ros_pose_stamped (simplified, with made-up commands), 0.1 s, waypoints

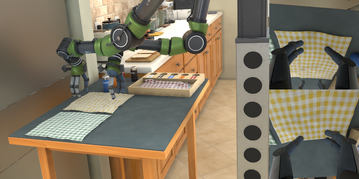R 476 5 48, 0 0 -100, -2 -100 0, 58, tips 0 -38 146, 12 37 147, -12 37 146. L 660 5 48, 1 1 -100, -3 -100 -1, 57, tips 0 38 145, 12 -37 147, -12 -36 146. Base. Camera -188 1393 525, 37 -88 -29, -93 -36 -9
right_pose: {position: {x: 0.4757, y: 0.0050, z: 0.0482}, orientation: {x: 1.000, y: -0.009, z: 0.001, w: 0.001}}
right_gripper: {position: 0.0580}
right_thumb: {thumb_x: 0.0000, thumb_y: -0.0383, thumb_z: 0.1458}
right_index: {index_x: 0.0115, index_y: 0.0367, index_z: 0.1468}
right_middle: {middle_x: -0.0115, middle_y: 0.0368, middle_z: 0.1465}
left_pose: {position: {x: 0.6597, y: 0.0051, z: 0.0478}, orientation: {x: -1.000, y: 0.014, z: -0.004, w: 0.003}}
left_gripper: {position: 0.0572}
left_thumb: {thumb_x: 0.0000, thumb_y: 0.0377, thumb_z: 0.1452}
left_index: {index_x: 0.0115, index_y: -0.0367, index_z: 0.1466}
left_middle: {middle_x: -0.0115, middle_y: -0.0364, middle_z: 0.1463}
base: {forward: 0.0000, left: 0.0000, turn_left: 0.000}

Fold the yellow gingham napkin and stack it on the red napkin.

right_pose: {position: {x: 0.4757, y: 0.0050, z: 0.0430}, orientation: {x: 1.000, y: -0.012, z: 0.001, w: -0.001}}
right_gripper: {position: 0.0582}
right_thumb: {thumb_x: 0.0000, thumb_y: -0.0386, thumb_z: 0.1458}
right_index: {index_x: 0.0115, index_y: 0.0366, index_z: 0.1468}
right_middle: {middle_x: -0.0115, middle_y: 0.0367, middle_z: 0.1465}
left_pose: {position: {x: 0.6594, y: 0.0054, z: 0.0471}, orientation: {x: -1.000, y: 0.014, z: -0.004, w: 0.003}}
left_gripper: {position: 0.0574}
left_thumb: {thumb_x: 0.0000, thumb_y: 0.0380, thumb_z: 0.1452}
left_index: {index_x: 0.0115, index_y: -0.0366, index_z: 0.1467}
left_middle: {middle_x: -0.0115, middle_y: -0.0368, middle_z: 0.1463}
base: {forward: -0.0001, left: 0.0000, turn_left: 0.000}
